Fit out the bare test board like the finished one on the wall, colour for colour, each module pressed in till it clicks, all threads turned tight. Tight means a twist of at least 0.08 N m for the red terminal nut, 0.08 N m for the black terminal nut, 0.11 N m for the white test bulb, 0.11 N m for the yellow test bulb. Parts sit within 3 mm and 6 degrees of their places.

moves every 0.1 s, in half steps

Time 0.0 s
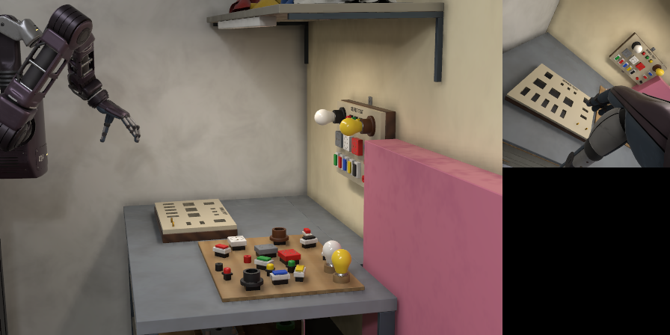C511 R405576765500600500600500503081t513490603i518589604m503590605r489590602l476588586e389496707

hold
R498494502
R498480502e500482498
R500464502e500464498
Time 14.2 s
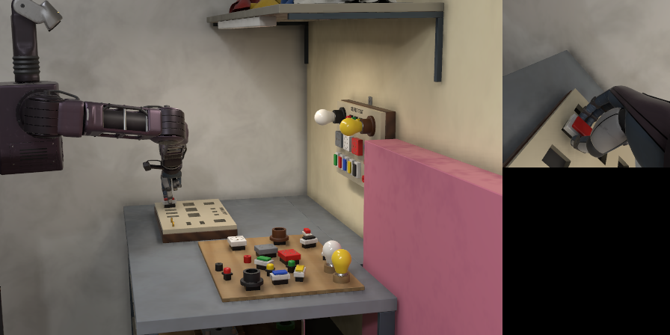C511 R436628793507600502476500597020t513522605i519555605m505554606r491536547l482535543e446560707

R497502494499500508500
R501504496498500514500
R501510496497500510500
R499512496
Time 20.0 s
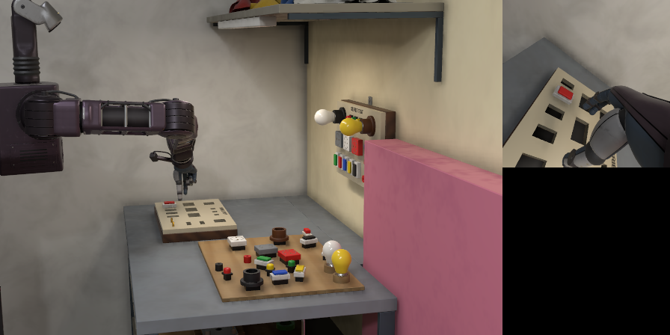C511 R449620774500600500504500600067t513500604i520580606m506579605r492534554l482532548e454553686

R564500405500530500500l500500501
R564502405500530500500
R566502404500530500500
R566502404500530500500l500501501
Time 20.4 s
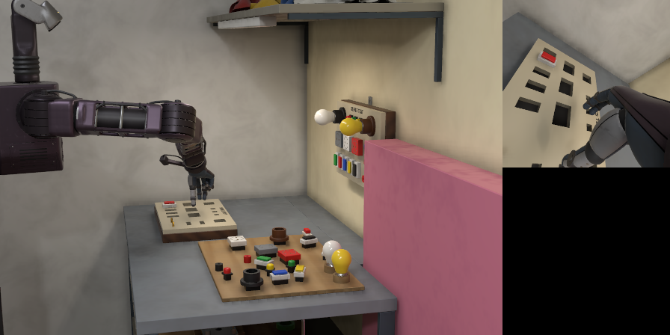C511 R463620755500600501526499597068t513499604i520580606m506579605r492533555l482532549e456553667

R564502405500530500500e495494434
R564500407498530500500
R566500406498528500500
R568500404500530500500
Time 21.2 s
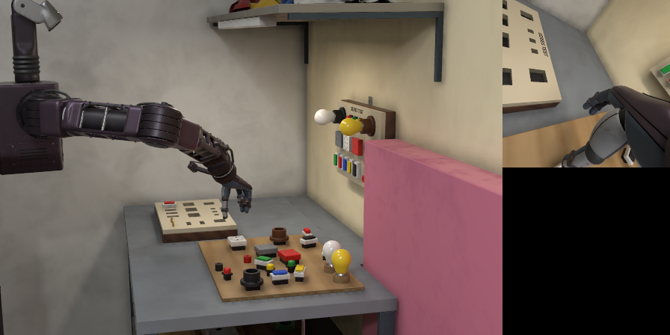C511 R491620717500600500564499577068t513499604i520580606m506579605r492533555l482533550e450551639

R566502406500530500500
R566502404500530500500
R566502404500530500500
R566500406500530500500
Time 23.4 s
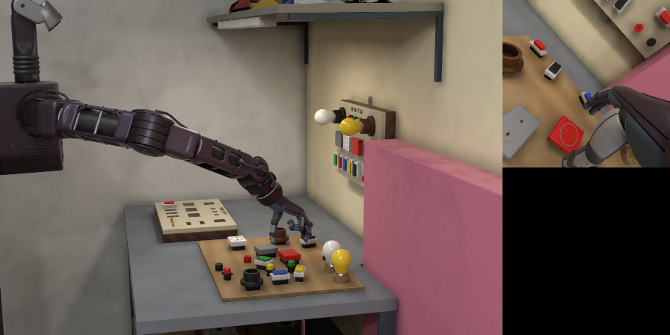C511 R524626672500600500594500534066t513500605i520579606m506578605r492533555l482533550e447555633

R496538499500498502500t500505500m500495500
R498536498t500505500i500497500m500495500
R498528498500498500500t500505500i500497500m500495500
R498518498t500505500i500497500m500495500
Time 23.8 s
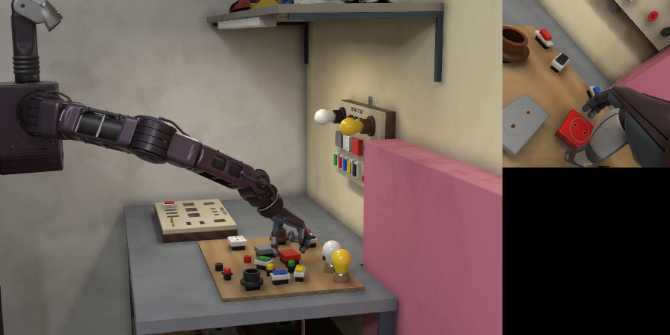C511 R524633673499600500594501535054t513507605i520574606m506571605r492533555l482533550e447559635

R496510499t500504500i500497500m500495500
Rt500504500i500496500m500495500
Rt500504500m500495500
Rt500504500i500496500m500495500
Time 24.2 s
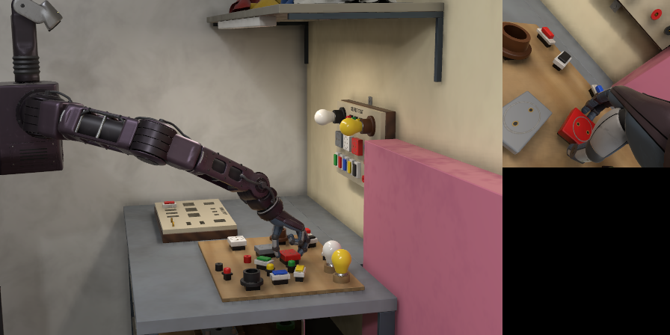C511 R523634673500600500594500535044t513511605i520570606m506565606r492533555l482533550e448560636

Rt500504500i500496500m500494500
Rt500499500i500496500m500500499
Ri500495500
Ri500495500
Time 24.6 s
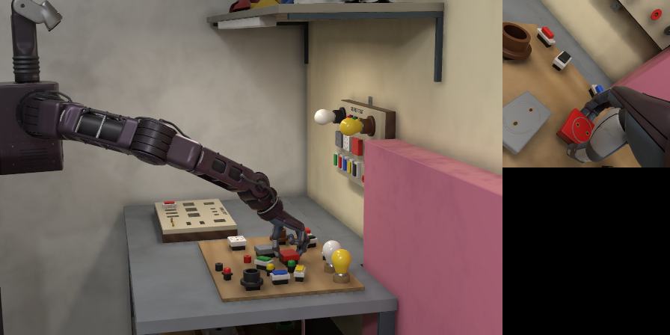C511 R523634673500600500594500535041t513511605i520565606m506564605r492533555l482533550e448560636

R497500496i500494500
R497494496t500502500i500498500
R498486498t500507499i500498499m500498500
R496466501t501513499i500496499m500496500r500500498l500500498
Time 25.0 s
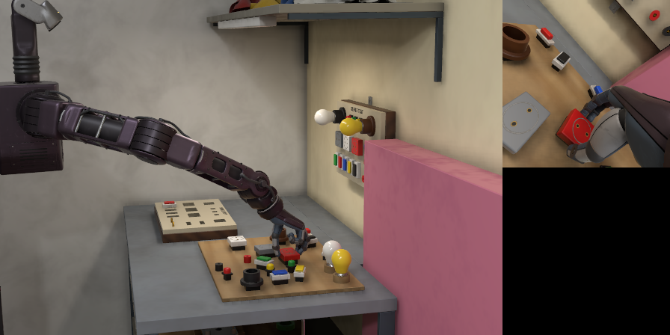C511 R524633672500600500594500535040t513511605i520563606m506564605r492533555l482533550e447559635

R491446505i500495499l501500498
R477432523500502500500t501511499i499493499m499495499r500500497
R462434546500504500500i499492499m499494499l501500498
R449456568500504500500r500500498e505470505
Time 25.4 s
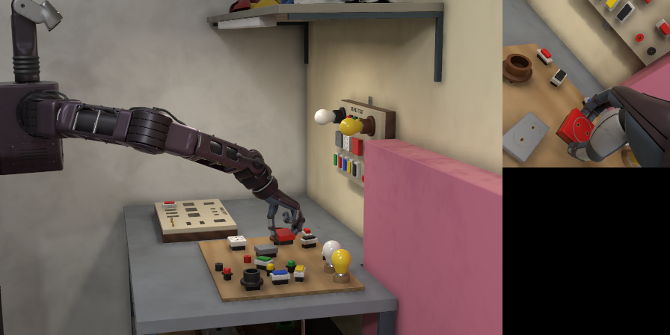C511 R520620678500600500594500534038t513513605i520563606m505563605r492533552l483533547e446552631

R441482583500504500500r500500498l500500498e511482521
R435498588e519494534
R433500590502504500500r500500498l500500498
R433502588502504500500
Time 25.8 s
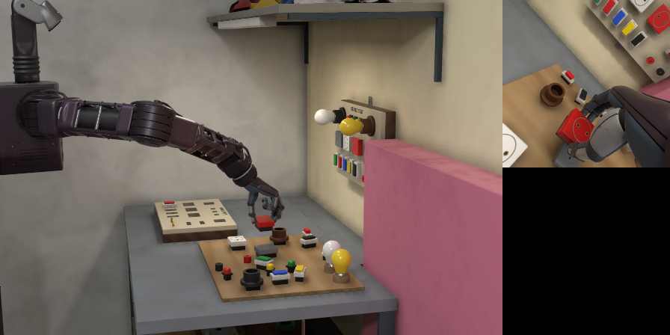C511 R507618696500600500595500531038t513512605i520563606m505563605r492533550l482533545e448550634

R435502588502504502500
R433502590500504502500r500501498l500501499e527504565
R435502588500504502500e526506569
R435500588500504500500e525504577
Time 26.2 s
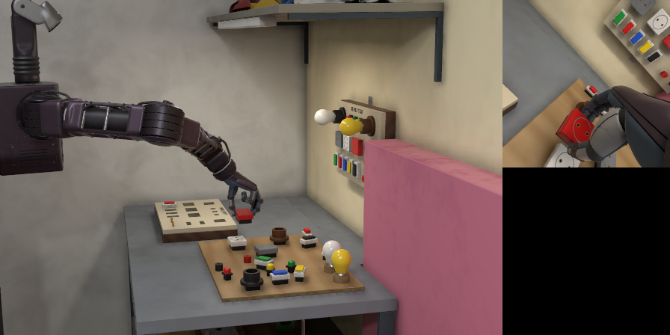C511 R494618715500600500596500529038t513512605i520563606m505563605r492534548l482534544e452551644

R435500586500504500500
R433500588500504500500r499501499l500501499
R435500588502504500500e515508595
R433502588502504502500e511486608
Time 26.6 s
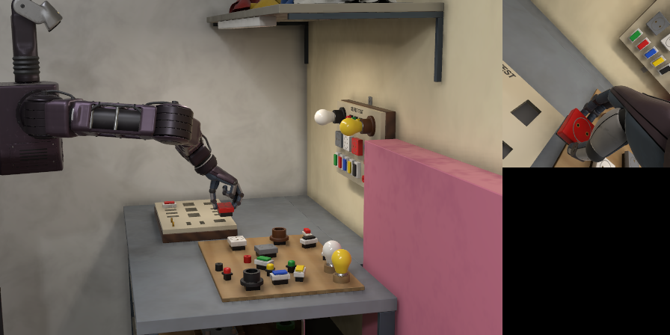C511 R481618734500600500597500526038t513512605i520563606m505563605r491535547l482535543e456553660

R435500588500504502500e504468621
R435498588500504500500
R435500588
R437502583500504500500
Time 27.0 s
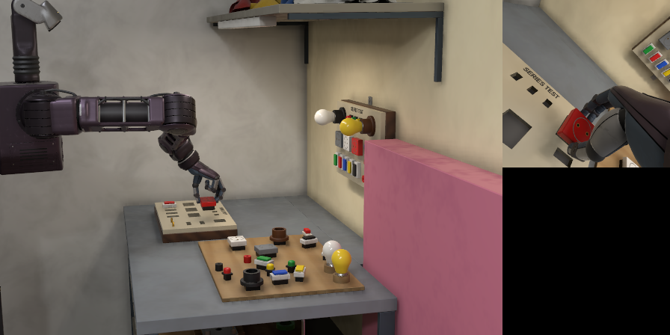C511 R468618753500600500597500523038t513512605i520563606m505563605r491535547l482535543e455549682

R442502577
R453514559
R469524539502502500500
R484518516
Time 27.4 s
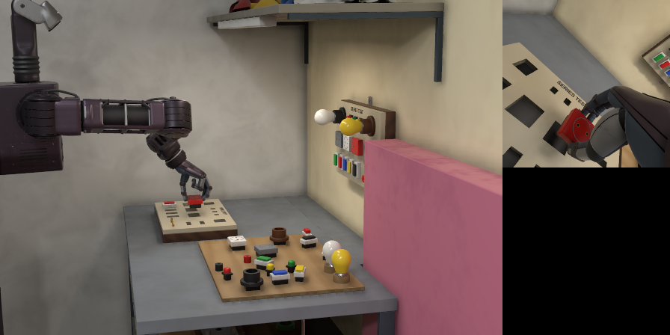C511 R458621766500600500598500521038t513512605i520563606m505563605r491535547l482535543e451554696

R494508503
Re485444538
hold
hold
hold
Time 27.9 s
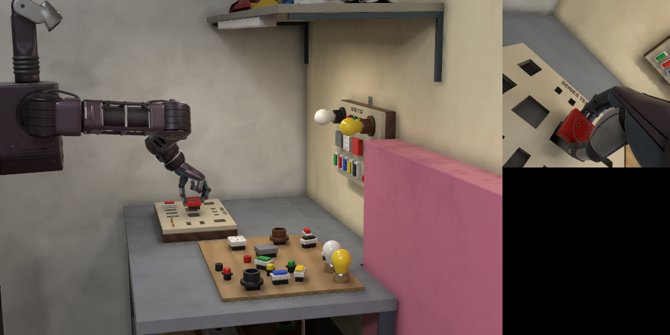C511 R458622767500600501598500521038t513512605i520563606m505563605r491535547l482535543e451555697

hold
R499500494
hold
R499500496
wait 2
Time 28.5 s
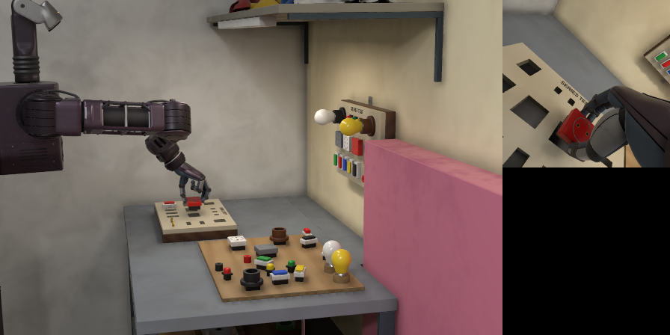C511 R458622767500600501598500521038t513512605i520563606m505563605r491535547l482535543e451555697

R497514496494498499500e491496523
R498526498490496497500e486496532
R498526498492496497500e486498532
R498520498e489496524
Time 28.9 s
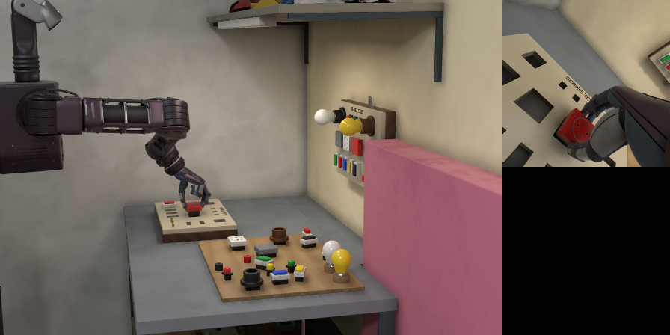C511 R458626767501600495597500523038t513512605i520563606m505563605r491535547l482535543e450554701

R499512496e491494521
R499506496500500500500t500511498m501495498r500501500e492496517
R498504498e492500517
Re494504513
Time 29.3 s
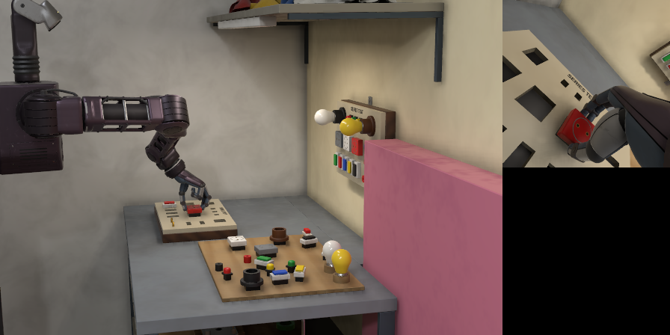C511 R458628767502600495597500523038t512512604i520562606m506562605r491536547l482535543e449552703

R497502496506500501500
R499504494510500503500
R499508492508500503500
R499508494
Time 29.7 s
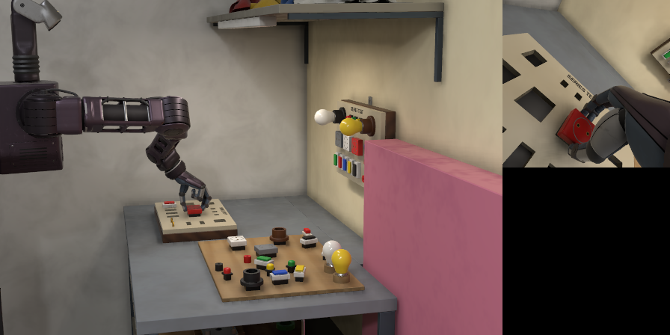C511 R458628767500600500597500523038t512512604i520562606m506562604r491536547l482535543e450553701

R497508496
hold
Rt502512499i499494499
hold
Rt502509499i499495499m500497499
R497504496t500503500i500498500m500499500
R499500496t500499500i500501500m500501500
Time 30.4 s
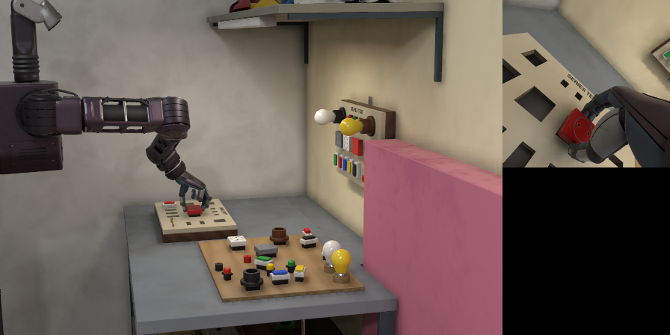C511 R458628767500600500597500523038t512512604i519563606m506563604r491536547l482535543e450553700

Rt500497500i500503500m500503500
R497498496t500495500i500505500m500505500
R495486497t500491500i500511500m500509501r500500503l500500502
R495474497t501495500i500508499r500499503l500499503
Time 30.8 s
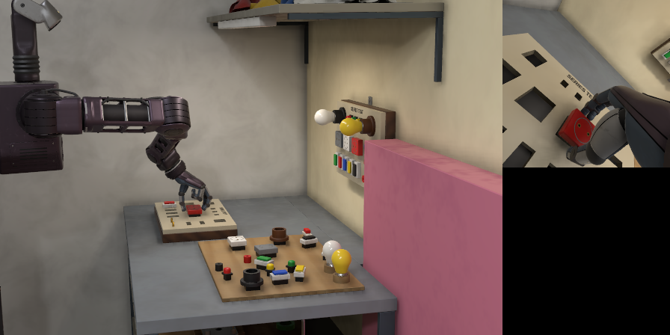C511 R458627767500600500597500523050t512506604i519569606m506569605r491536548l482535543e450552700

R495478497t501498500i500505499m499505500r500499506l501498505
Rr500499504l500499503
Rt500501500r500500503l500500503
Rr500500502l500500501
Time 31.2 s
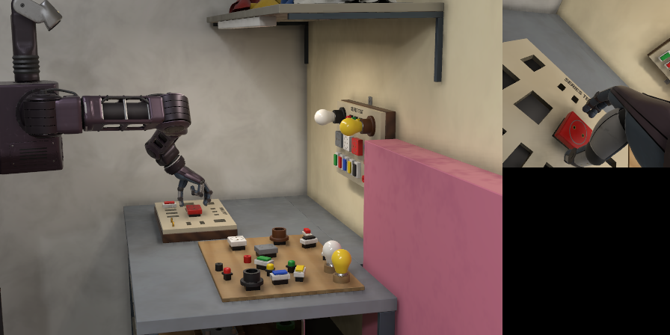C511 R457624767500600500597500523057t513505604i519574605m505574605r492534554l482533548e450550700

Rt500507500i500493500m500494500r500499502l501499502
Rt500513500i500487500m500488500
R497498496t500513500i500487500m500488500
Rt500511500i500488500m500488500
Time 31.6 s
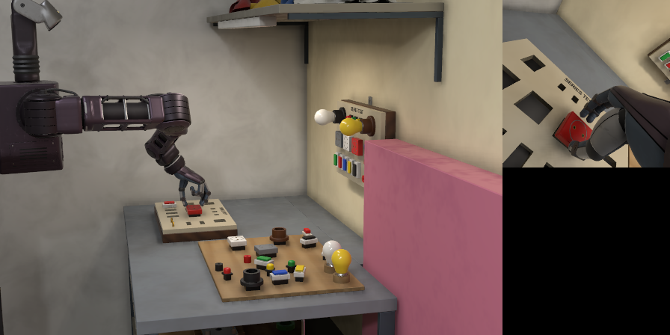C511 R457624767500600500597500523032t513517604i520561605m505562605r492533555l482532550e450550700

R499500496t500510500i500489500m500488500
Rt500509500i500489500m500488500
R499504496t500510500i500496500m500495500
R497510496t500503500i500496500m500496500
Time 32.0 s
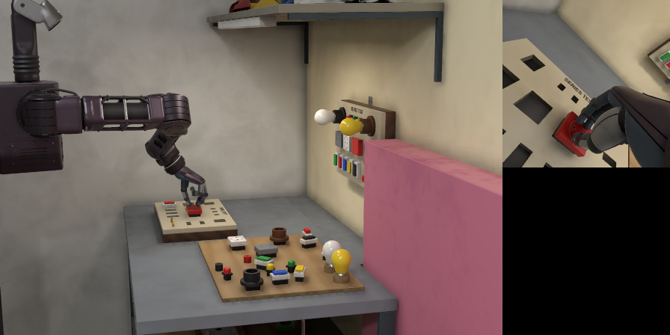C511 R458625767500600500597500523010t513528605i520551605m505550605r492533555l482532550e450551700

R497516496t500504500
R495520495t501509497i499495499m500494498
R495526493t502523490i498488495m499488494r500500498l500501498
R497530492t503529484i497484493m499486492l501500498
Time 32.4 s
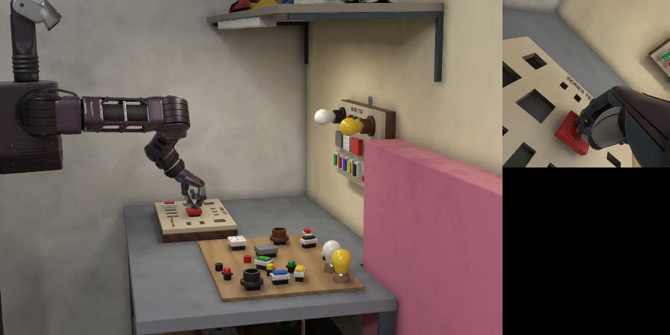C511 R458627767501600501597499523000t514541600i519547604m504542602r492534554l482533549e450552700

R495534491t502518491i498487495m500491496r500500497l501500498
R490538487t501510495i498489496m500496498l501500498
R488546484t501507497i499490497m499499500r500500498l500500498e492524515
R488548485t498487505i500502502m500509504r500500502l500500503e492526513
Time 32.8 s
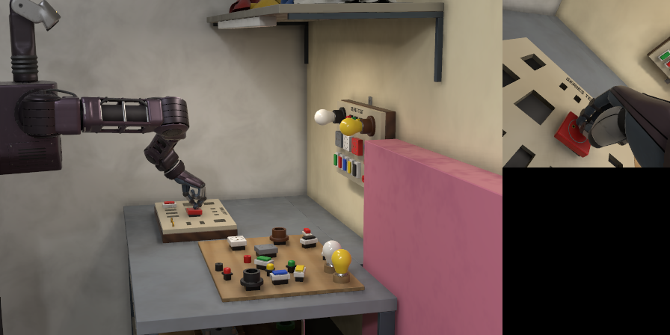C511 R458627767503600503597496522000t514543600i520546604m504539601r492533552l483533546e450553700

R488544485r500500502l500501503e493524511
R490532489m501509504l500500503
R495514495i501504502r500500501
R495508495t499493503r500500501
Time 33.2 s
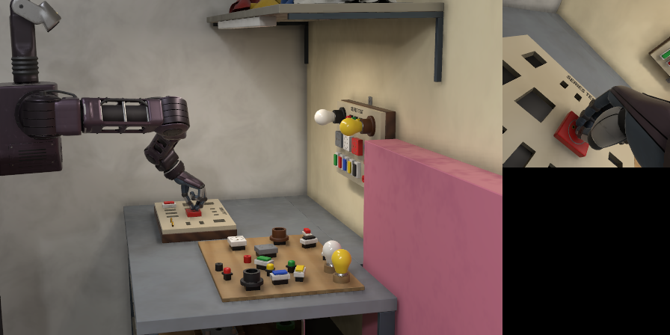C511 R457628767501600501597499523000t513535603i519545604m505547604r492533554l482533550e450553700

R497502494t499492503i501505503m500503502
Ri501506503
R497504496t499492502
Rt499494501i501505501m500500499
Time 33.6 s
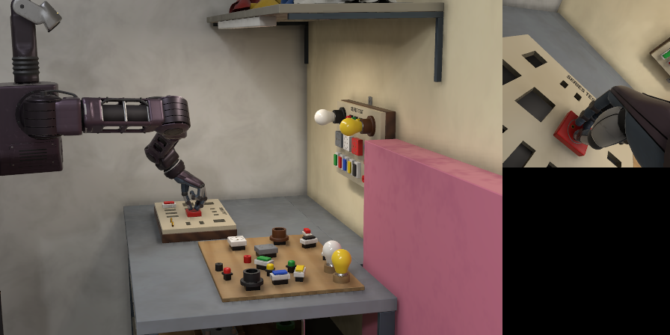C511 R457627766500600500597500523006t513530605i520547606m505549606r492533555l482533550e450552700

Ri501505500m500499499
hold
Rt499497500i501504500
R497500496500500500500i501502500
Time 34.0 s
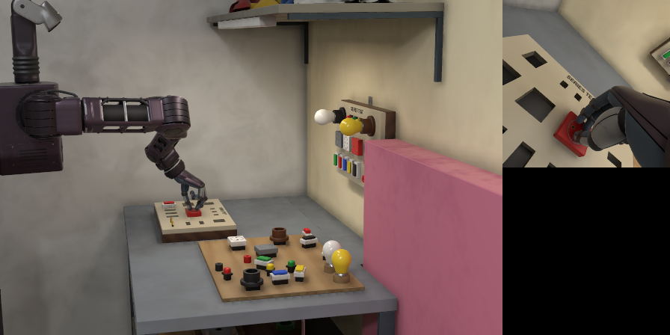C511 R457627767500600500597500523008t512529605i520551606m505548605r492533555l482533550e450552700

Ri501501500
Rt500499500i500499500
Rt501503499i499497499
Ri499497499
R501488494t501490500i499510500m500513501
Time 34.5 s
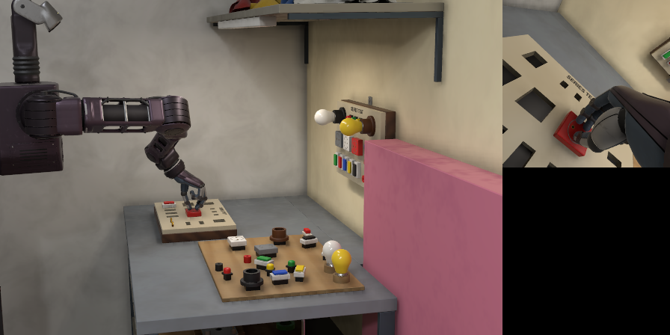C511 R457627767500600500597500523007t512529604i520549605m505548605r492533555l482533550e450552700

R503464490500502500500t500479500i500521500m500522500e502474498
R516456468500504500500
R532468435500508500500e513454462
R548486409500508500500m500504500e518462439
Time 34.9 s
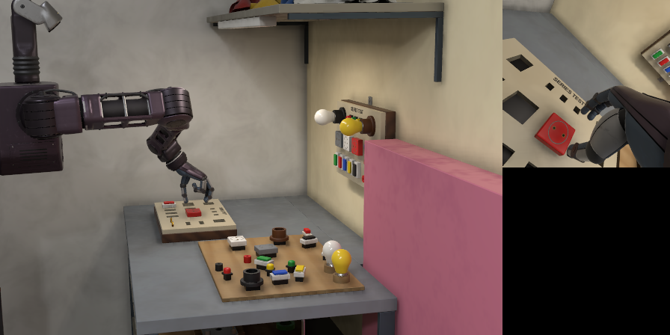C511 R461620760500600500598500520047t512509604i520570605m505569605r492533555l482533550e452545694

R553496402500508500500
R555500400500508500500
R555500400500510500500e512496422
R555502400500510500500e507502418
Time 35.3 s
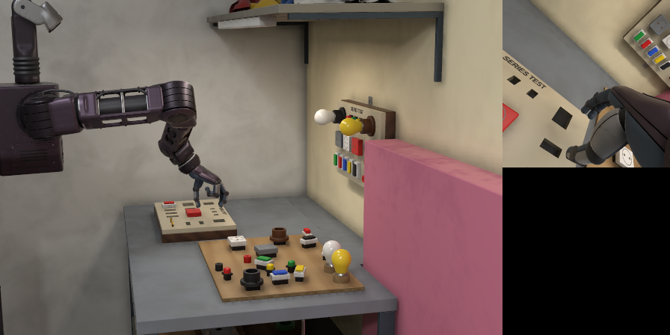C511 R472620740500600500599500514050t512508604i520570605m505571605r492533555l482533550e456541676

R553502400500508500500
R553502400500508500500
R553500400500510500500
R553502400500510500500
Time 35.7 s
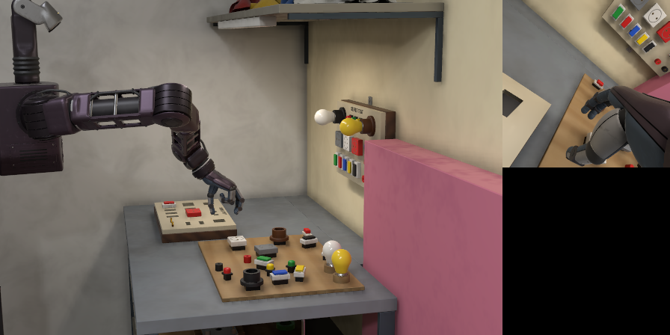C511 R484620720500600501600500507050t512508604i520570605m505571605r492533555l482533550e455542657

R553502402500508498500e484514425
R555500402498508498500e480520428
R553500400498508500500e480516438
R553502400500508500500e481508452
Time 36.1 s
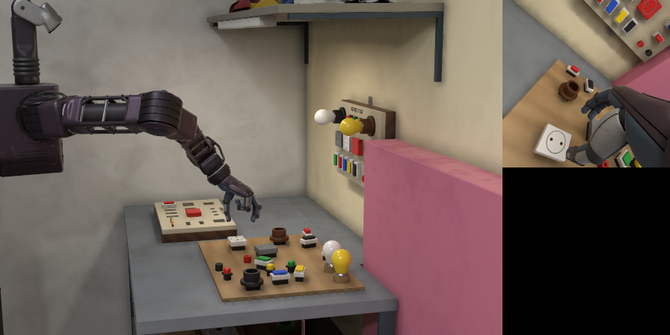C511 R495620700500600500600500502050t512508604i520570605m505571605r492533555l482533550e450545640

R553502402500508500500e480504456
R553502402500510500500e480516460
R553500402500510500500
R555500400500510498500
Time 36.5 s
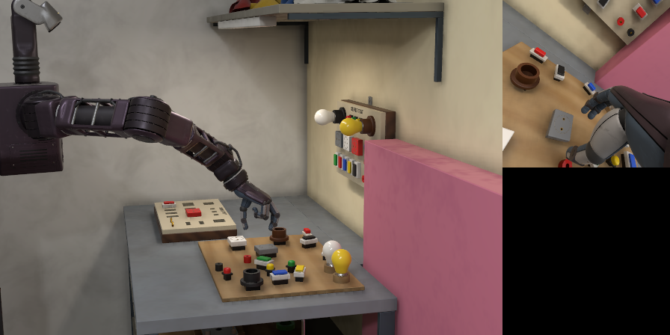C511 R506620680500600500600500495050t512508604i520570605m505571605r492533555l482533550e445547629

R553502402500508498500
R551502402500508500500
R553500402500508500500
R553504402500510500500e507506509
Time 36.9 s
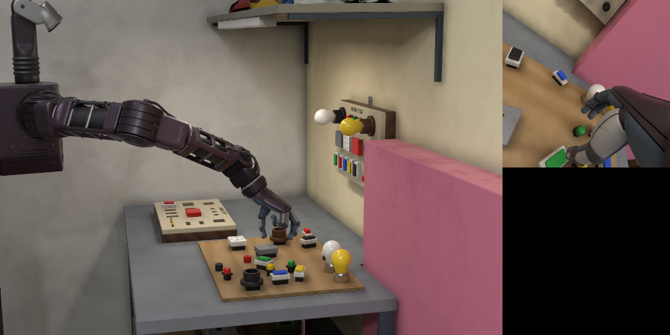C511 R518620660500600500599500490050t512508604i520570605m505571605r492533555l482533550e442549625

R552514404500510498500e513508520
R544522419500508498500
R532530439500506498500
R517528461
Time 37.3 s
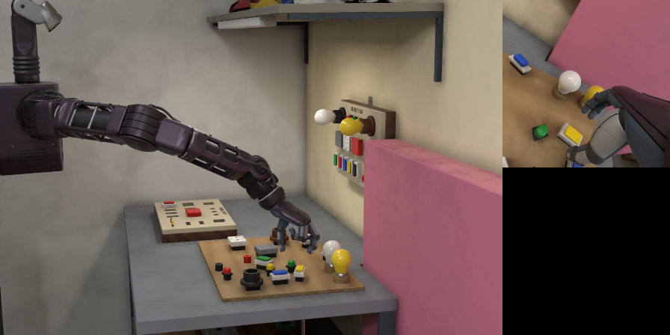C511 R527624643500600500599500484050t512508604i520570605m505571605r492533555l482533550e444552628

R506516483500502500500
hold
hold
hold
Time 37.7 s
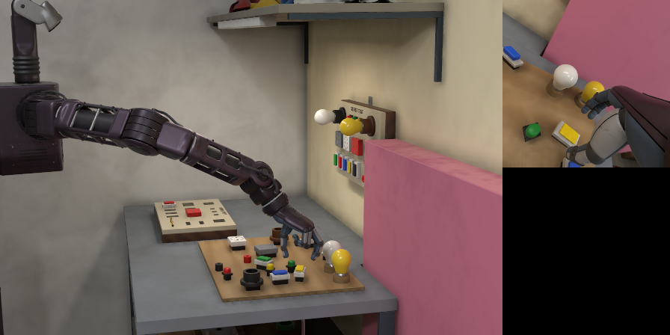C511 R528625641500600500599500483050t512508604i520570605m505571605r492533555l482533550e445553629

hold
R498502498
R496502501
hold
R496502499
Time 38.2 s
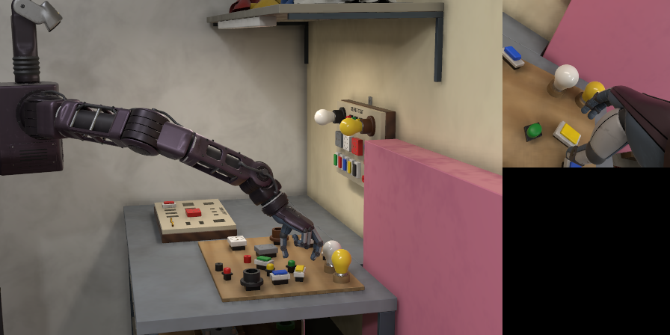C511 R528626642500600500599500483050t512508604i520570605m505571605r492533555l482533550e445553629

hold
hold
R498516498t500506500i500495500m500495500
R498530498500498500500
R498538498t500506500i500495500m500495500
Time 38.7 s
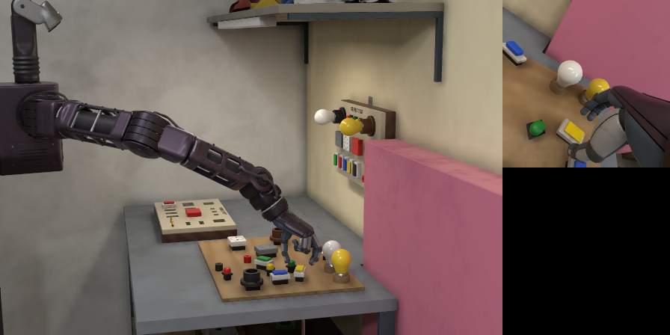C511 R528630642500600500599500484041t512513604i520566605m505566605r492533555l482533550e445555630

R498536498t500504500i500495500m500495500
R496528499t500504500i500495500m500495500
R496518499t500504500i500495500m500495500
R498508498t500504500i500495500m500495500
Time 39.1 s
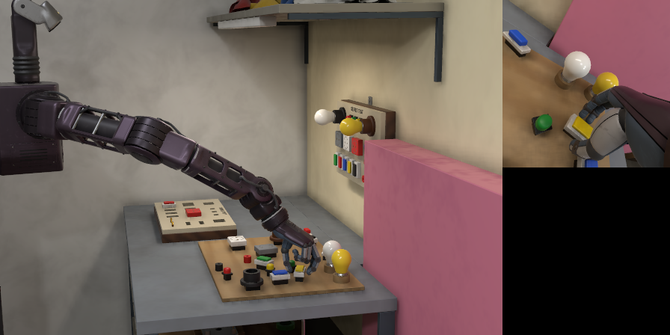C511 R528635642500600500599500484031t512517604i520560605m505560605r492533555l482533550e446558632

R498504498t500504500i500495500m500495500
Rt500504500i500495500m500495500
Rt500504500i500495500m500495500
Rt500504500i500495500m500495500
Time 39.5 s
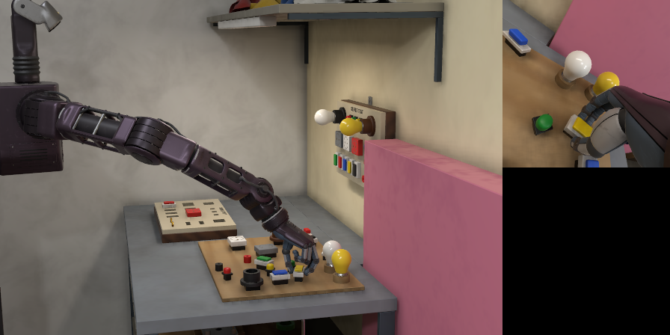C511 R528635642500600500599500484022t513521605i520555606m505555606r492533555l482533550e446559632

Rt500501500i499499500m500499500
Rt501506499i499498499m500498499l500500499
R496496499t501511497i499496498m500496498r500500498l500500498
R496486499t501511497l501500498
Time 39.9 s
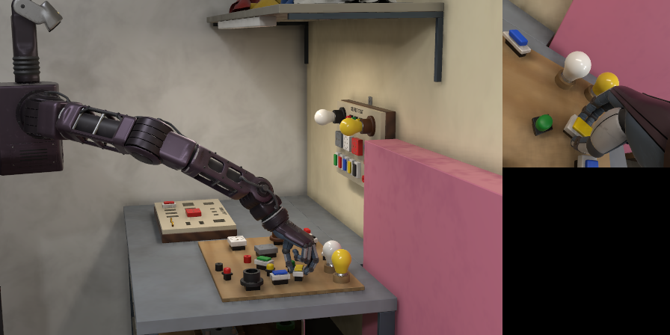C511 R528634642500600500599500484020t513522604i520554605m505554605r492533554l482533549e446558632

R496466499500496500500t501511497i499494499m500494498r500500497l501500498
R492446503500490500500l501500498
R479434525500482500500r500500498l500500498
R464434547500472500500r500500498l500500498e484456470
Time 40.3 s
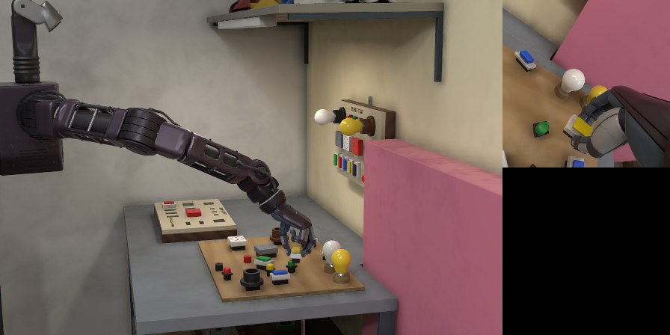C511 R526623646500600500600500493020t513522604i520554606m506554605r492533551l483533546e443553627

R449458569500466500500e485466478
R440484581500464500500r500500498l500500498
R435498589500462500500
R435502589500462500500
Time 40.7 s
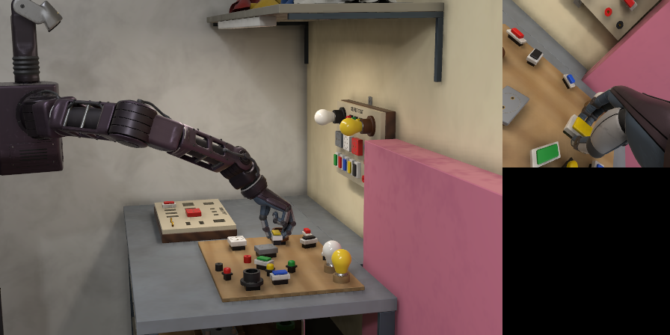C511 R514619663501600499598499519020t513522604i520554606m506554605r492533549l482533544e439548621

R435502589500462502500t500511498r500501499l500501499
R435502589502462502500e512496516
R435502589502462502500e517492524
R435502589500462500500
